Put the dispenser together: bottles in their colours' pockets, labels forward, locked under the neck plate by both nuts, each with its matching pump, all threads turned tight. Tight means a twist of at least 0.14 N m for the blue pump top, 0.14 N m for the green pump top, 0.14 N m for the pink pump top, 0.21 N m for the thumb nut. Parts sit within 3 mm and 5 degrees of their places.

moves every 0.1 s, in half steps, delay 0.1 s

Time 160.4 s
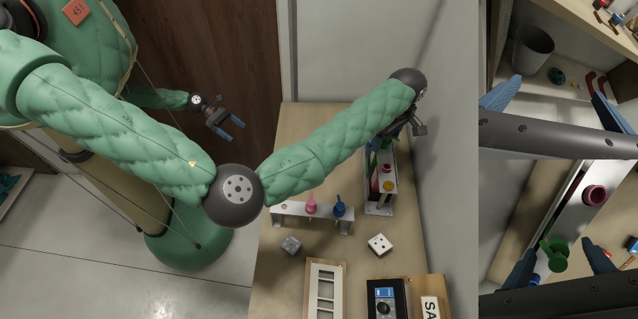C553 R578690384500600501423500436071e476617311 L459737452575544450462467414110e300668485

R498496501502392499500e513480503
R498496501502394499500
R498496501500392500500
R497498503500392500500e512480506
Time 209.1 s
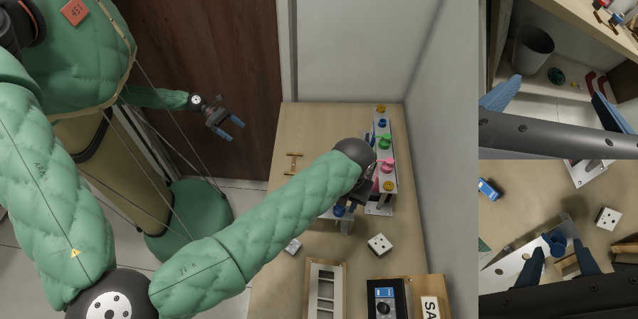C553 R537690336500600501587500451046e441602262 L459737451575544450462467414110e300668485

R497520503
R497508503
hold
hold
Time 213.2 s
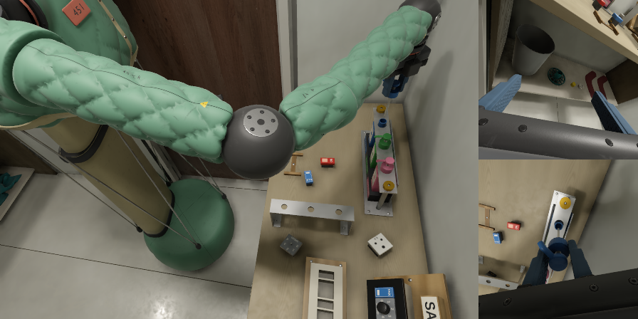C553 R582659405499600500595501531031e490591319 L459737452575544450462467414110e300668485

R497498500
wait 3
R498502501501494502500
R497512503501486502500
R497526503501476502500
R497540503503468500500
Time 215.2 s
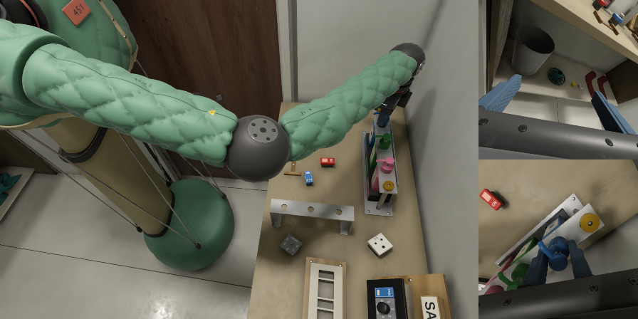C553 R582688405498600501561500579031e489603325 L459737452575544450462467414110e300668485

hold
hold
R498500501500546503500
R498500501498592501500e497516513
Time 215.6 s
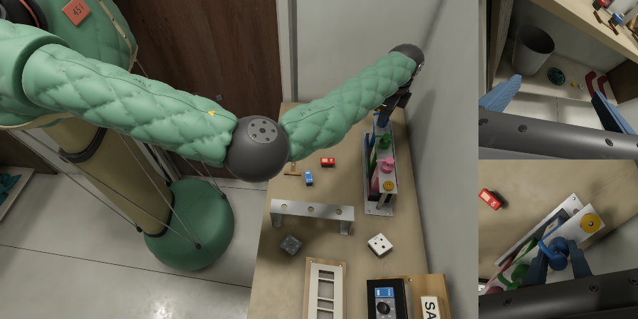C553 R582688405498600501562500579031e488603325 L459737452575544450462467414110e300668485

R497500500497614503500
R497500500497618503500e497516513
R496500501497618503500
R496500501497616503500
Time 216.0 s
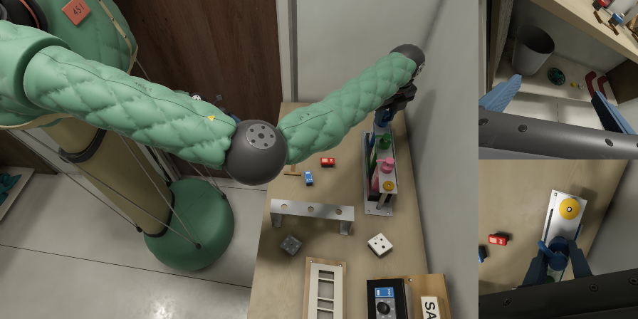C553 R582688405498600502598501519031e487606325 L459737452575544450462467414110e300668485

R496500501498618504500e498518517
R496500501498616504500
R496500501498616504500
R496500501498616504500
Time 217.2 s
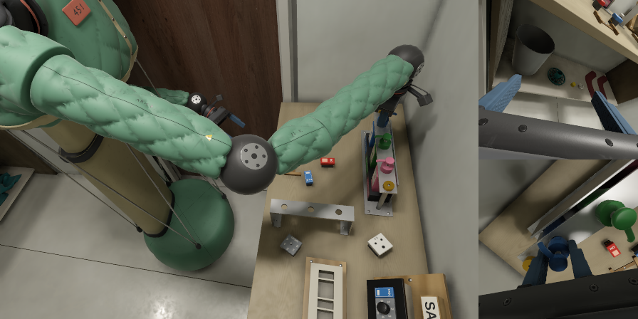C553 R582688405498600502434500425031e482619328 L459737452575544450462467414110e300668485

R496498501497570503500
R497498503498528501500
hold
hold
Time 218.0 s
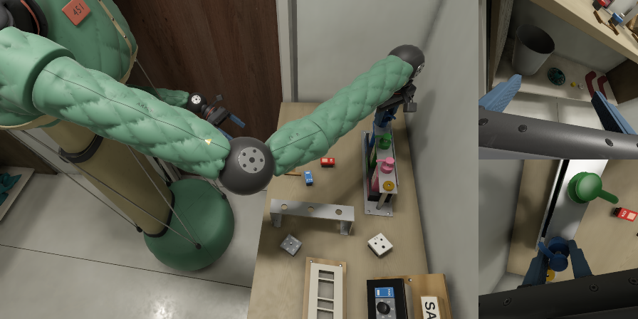C553 R582688405498600502408499461031e481622330 L459737452575544450462467414110e300668485

R497492500502396499540e515474503
R497492500502394499540e514478504
R497492503502394499540e514478504
R497494503504394499540e512478506
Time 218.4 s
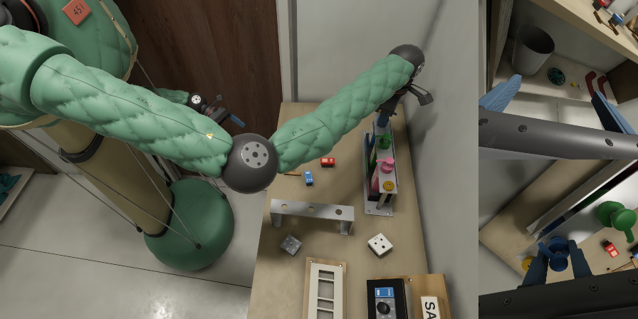C553 R582688405498600501452500412037e483617328 L459737452575544450462467414110e300668485

R498496501504396499500
R499498498502394499500
R500498500502392499500
R500496500503396497500e512482506
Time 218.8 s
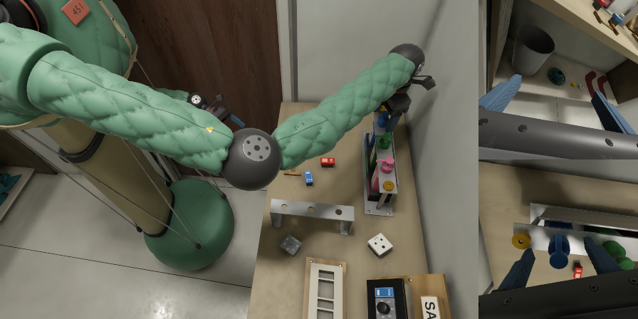C553 R582688405497600502526502403077e485613327 L459737452575544450462467414110e300668485

R497496500503394497500
R497496500503394497500
R497496500502394499500e509484508
R498498501500394497500
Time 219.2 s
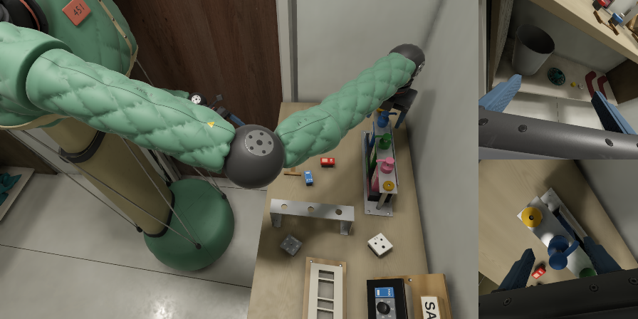C553 R582688405498600502585503447077e486609326 L459737452575544450462467414110e300668485

R498500501499396496500
R498500501500396497500e505486506
R499498498500392497500
R499498498500400497500
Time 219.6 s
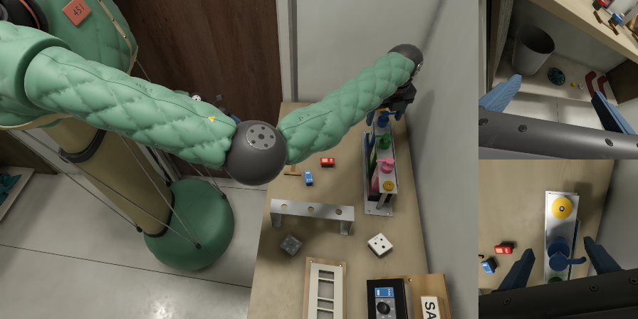C553 R582689405499600500598501520077e488606326 L459737452575544450462467414110e300668485

R497500500499436498500
R498498501499476498500
hold
hold
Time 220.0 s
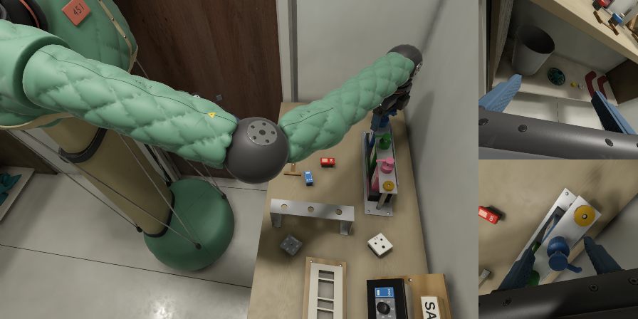C553 R582689405500600500578500563077e488604325 L459737452575544450462467414110e300668485

R497496500500500500460
R497496500500500500460
R498496501500500500460
R498496501500500500476
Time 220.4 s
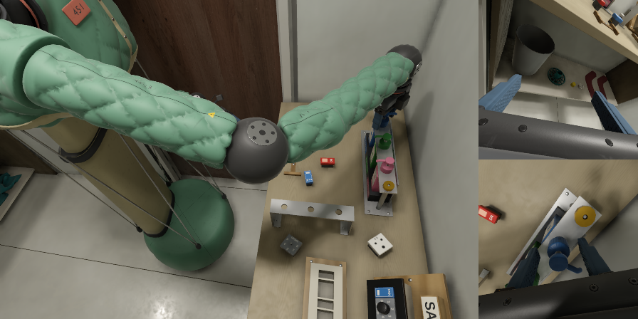C553 R582689405500600500578500563050e488604325 L459737452575544450462467414110e300668485

hold
hold
hold
hold
R498496501500508500492
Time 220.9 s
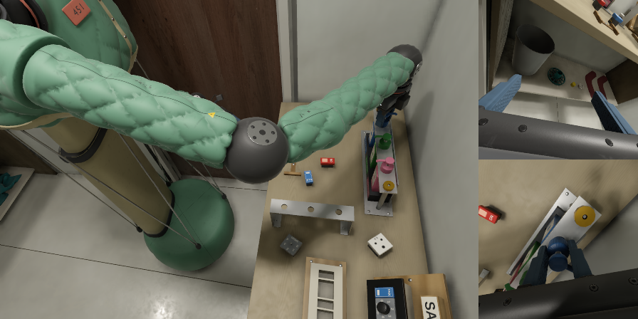C553 R582689405500600500578500563031e488604325 L459737452575544450462467414110e300668485

R498498501500544500500e502504512
R496498501500582500500
R497498500499604498500
R498498501499608498500e496518511
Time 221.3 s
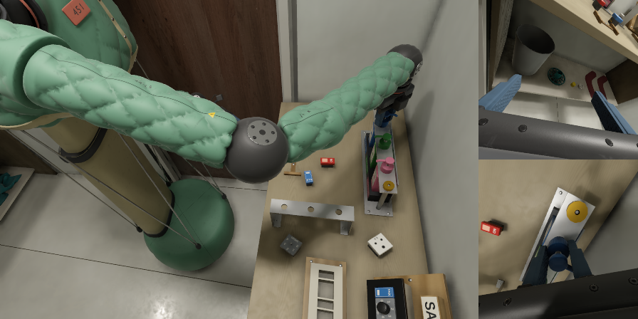C553 R582689405500600500596500529031e487606326 L459737452575544450462467414110e300668485

R498498501500610500500
R498498501500610500500
R497498500499606498500e494520512
R497498500499608498500
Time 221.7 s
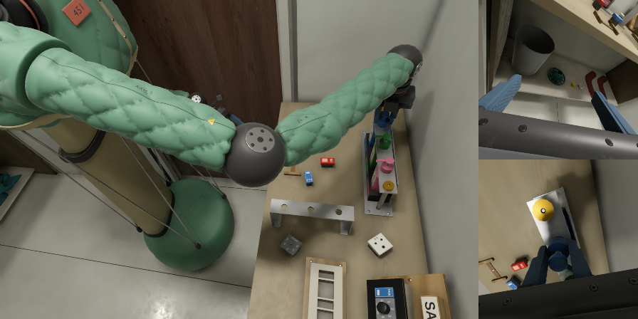C553 R582689405499600500593500462031e487609326 L459737452575544450462467414110e300668485

R497498500502606499500e496518511
R498498501500608500500
R498498501499608498500
R498498501499608498500e494522515
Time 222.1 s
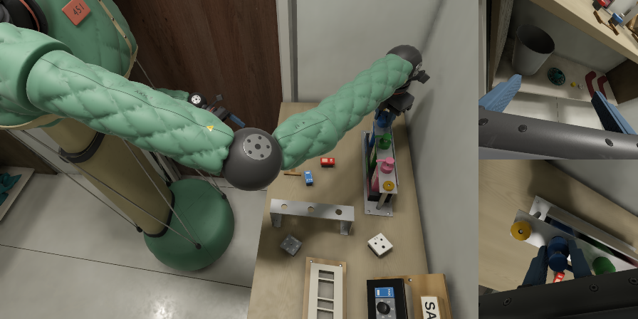C553 R582689405500600500540500408031e485612327 L459737452575544450462467414110e300668485

R497498500499610498500
R497498500500608500500
R497498500500606500500e495522517
R498498501500608500500
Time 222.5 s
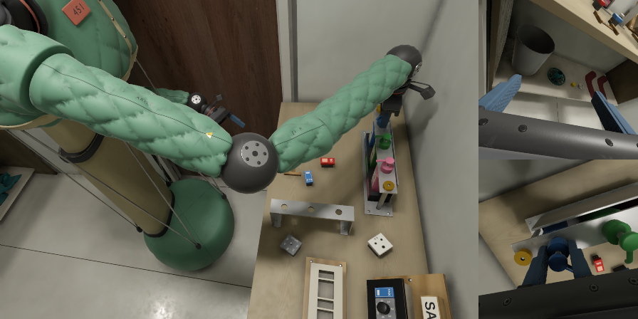C553 R582689405500600500464500407031e483618328 L459737452575544450462467414110e300668485

R498498501499608498500
R497498503499602498500e494522521
R497496500500564500500
hold
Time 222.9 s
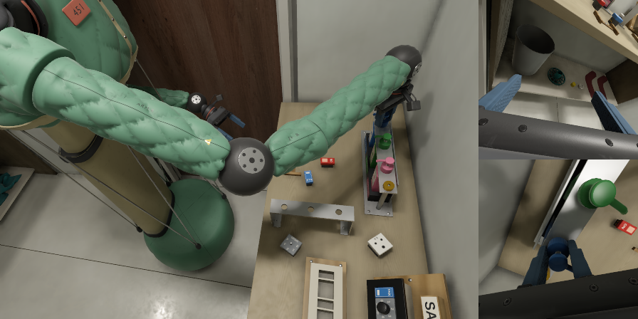C553 R582689405500600500410500456031e481622330 L459737452575544450462467414110e300668485

hold
R498496501
R498496501500500500540
R498492501500492500540
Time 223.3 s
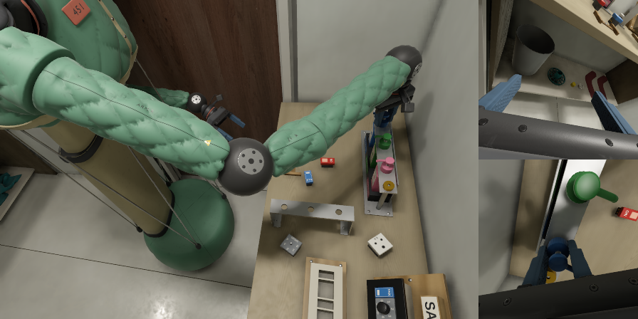C553 R582689405500600500406500467031e481623330 L459737452575544450462467414110e300668485

R497486500500480500540
R497488500500446500500
R497494500500414500500e513478500
R498496501500398500500
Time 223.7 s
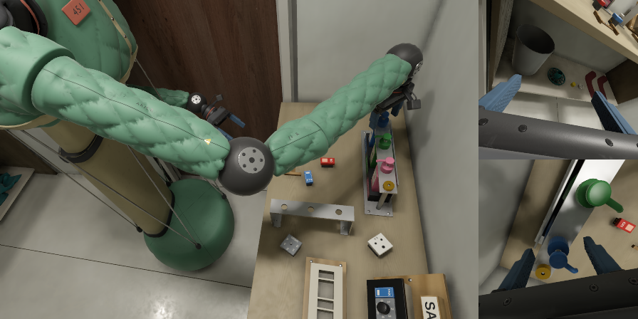C553 R582688405500600500418500443077e481621329 L459737452575544450462467414110e300668485

R498496501500396500500
R497496503500394500500e514476501
R497498500500394500500
R498494501500394500500
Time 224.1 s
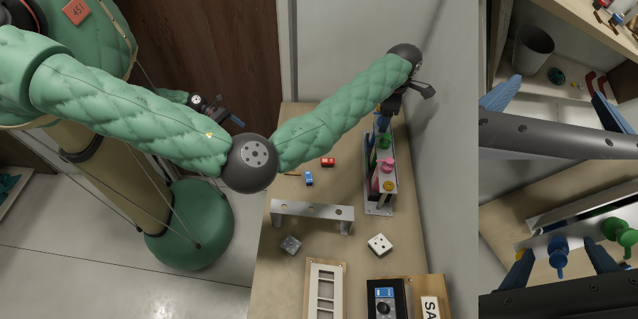C553 R582688405500600500478500402077e483616327 L459737452575544450462467414110e300668485

R497496500500394500500e512478506
R498496501500394500500
R499496498500394500500
R496500501500394500500e511482507
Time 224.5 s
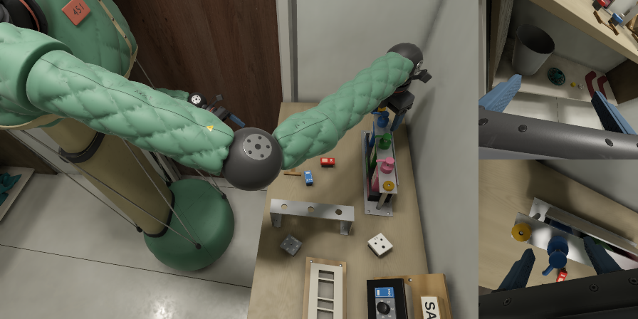C553 R582688405500600500552500415077e485612326 L459737452575544450462467414110e300668485

R497500500500396500500
R498498501500394500500
R498500501500394500500
R498500501500392500500e510484510
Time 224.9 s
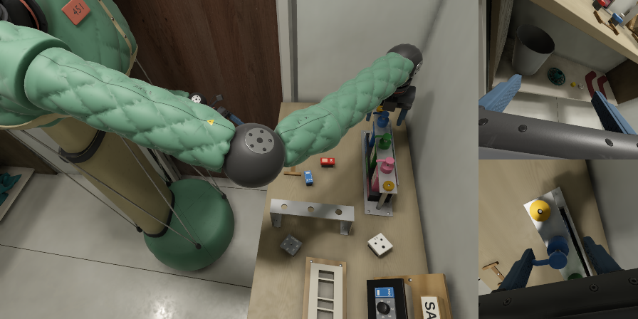C553 R582688405500600500596500473077e486608326 L459737452575544450462467414110e300668485

R497500503500394500500
R498498501500396500500
R497500500500402500500e508488509
R497500500500434500500
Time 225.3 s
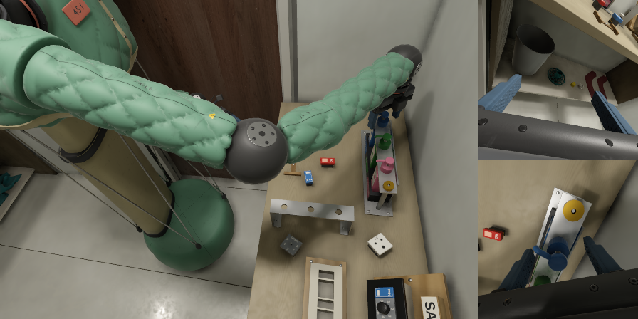C553 R582689405500600500588500547077e488605326 L459737452575544450462467414110e300668485

hold
hold
hold
R498496501500500500460
R498496501500500500460
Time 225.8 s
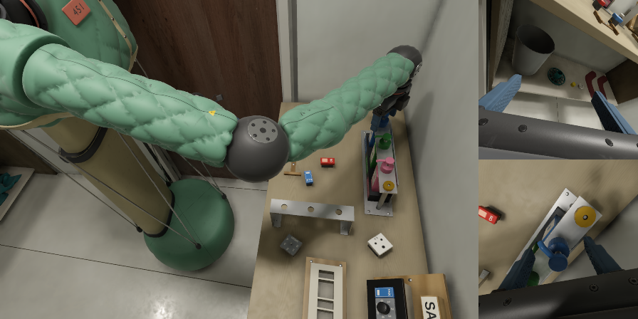C553 R582689405500600500578500563077e488603326 L459737452575544450462467414110e300668485

R498496501499500498460
R497496500499500498460
R497496500500500500476
hold
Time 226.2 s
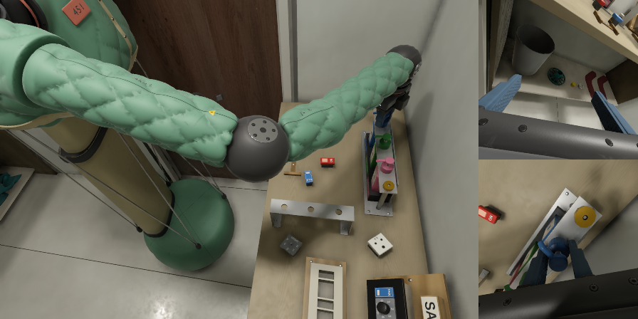C553 R582689405500600500578500563032e488603326 L459737452575544450462467414110e300668485

hold
hold
R497496503500524500490
R497496503500564500500
R498498501500594500500
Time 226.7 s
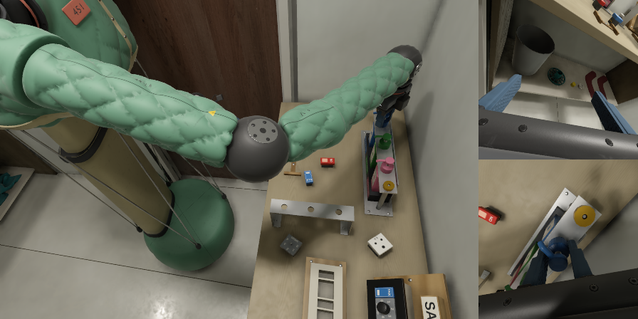C553 R582689405500600500581500558031e488604325 L459737452575544450462467414110e300668485

R497498500500608500500e496518511
R497498500500608500500
R498496501500610500500
R498498501500610500500e496520514
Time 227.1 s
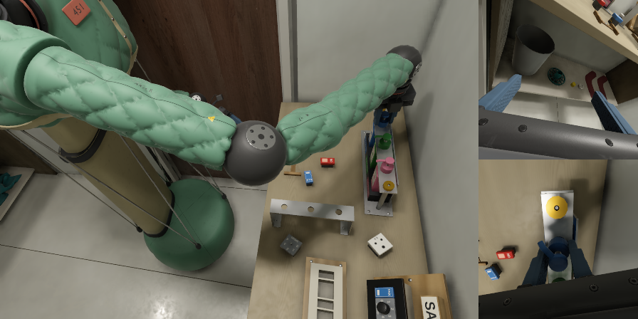C553 R582689405500600500600500491031e487607326 L459737452575544450462467414110e300668485

R497498503499606498500
R497498500499608498500
R498496501500608497500e494520512
R498498501502610499500
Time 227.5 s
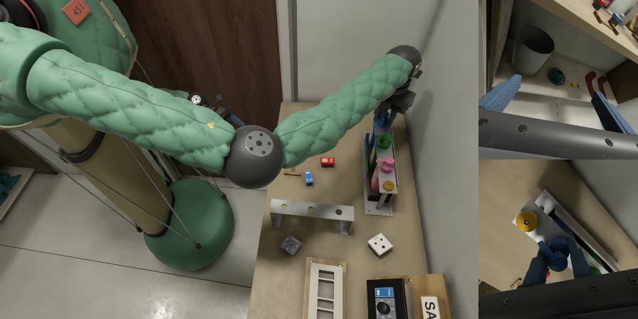C553 R582689405500600499565500424031e486611327 L459737452575544450462467414110e300668485

R498496501500608500500
R497498500500608500500e496520514
R498498501500606500500
R498496501499606498500
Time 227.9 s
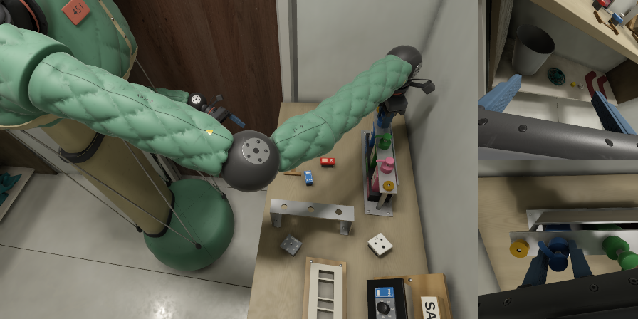C553 R582690405500600500492500400031e484615328 L459737452575544450462467414110e300668485

R497496503499610498500
R497498500499608498500e493522516
R497498500500610500500
R498496501500584500500
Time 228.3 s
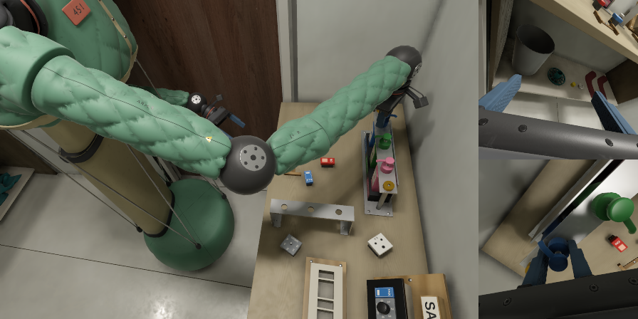C553 R582690405500600500425500434031e482620329 L459737452575544450462467414110e300668485

R498498501499544498500
hold
R497496500
hold
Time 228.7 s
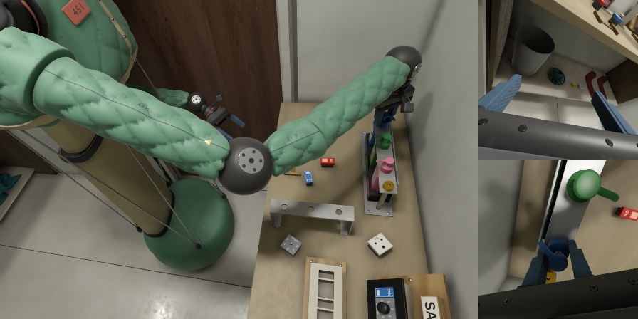C553 R582690405500600499406500467031e481623331 L459737452575544450462467414110e300668485

R497492500500496500540
R498486501500488500540
R498482501500464500540e510482500
R498482501500426500540e516472497
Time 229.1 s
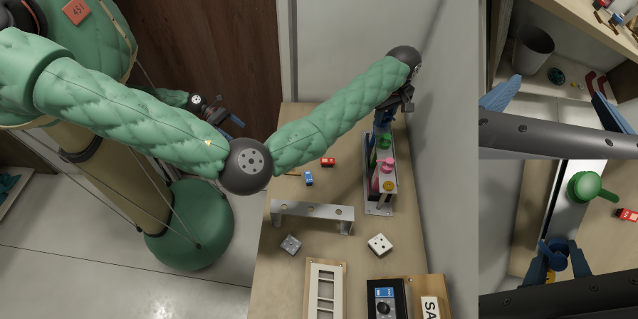C553 R582690405500600500407500464035e481623330 L459737452575544450462467414110e300668485

R497494500500400500521e514472499
R498498501500390500500
R498498501500388500500
R497498500500388500500e511480501
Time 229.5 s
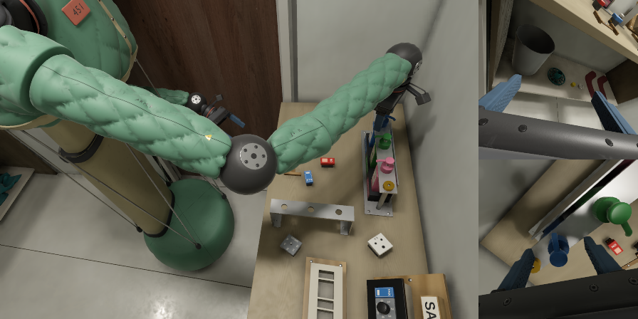C553 R582688405500600500445500416078e483617328 L459737452575544450462467414110e300668485

R497496500500390500500
R497494500500392500500e515474503
R497498500498388501500
R500498500500390500500
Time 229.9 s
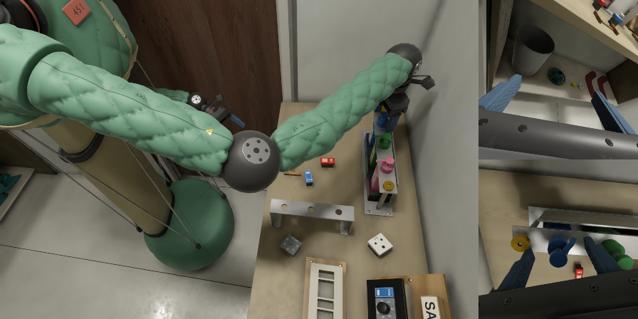C553 R582688405500600500522500402078e485613326 L459737452575544450462467414110e300668485

R497500503500388500500
R498500501500390500500e512482508
R498500501500388500500
R497498500500388500500
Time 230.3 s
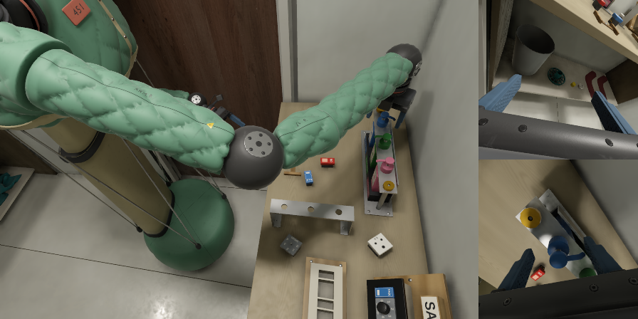C553 R582688405500600500584500446078e486609326 L459737452575544450462467414110e300668485

R496500501500392500500e510484510
R498500501500390500500
R498498501500388500500
R496502501500390500500
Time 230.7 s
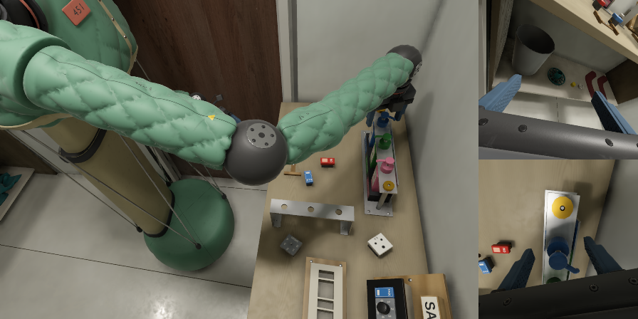C553 R582689405500600500597500523078e488605325 L459737452575544450462467414110e300668485

R498498501499412498500e509490511
R498498501499456498500
hold
hold
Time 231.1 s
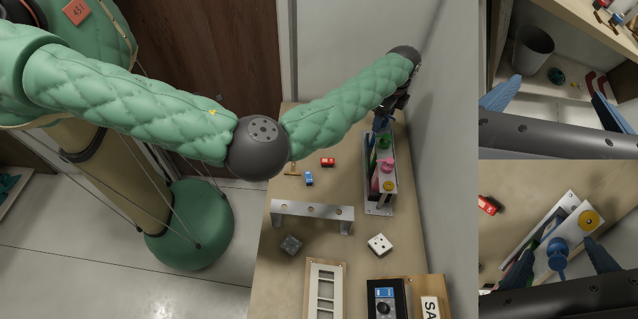C553 R582689405500600500568500573078e489603325 L459737452575544450462467414110e300668485

R497496500500500500500
hold
hold
R498496501500500500460
R498496501500500500460
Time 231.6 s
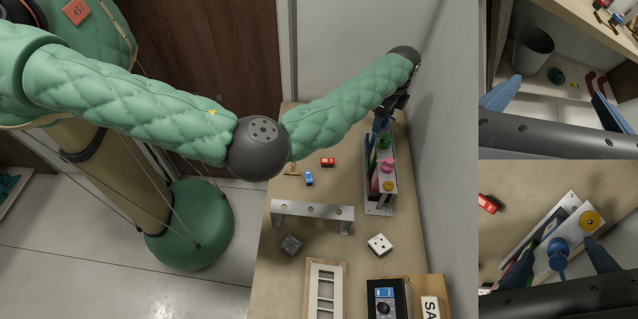C553 R582690405500600500568500574078e489603325 L459737452575544450462467414110e300668485

R498496501500500500460
R498496501500500500475
hold
hold
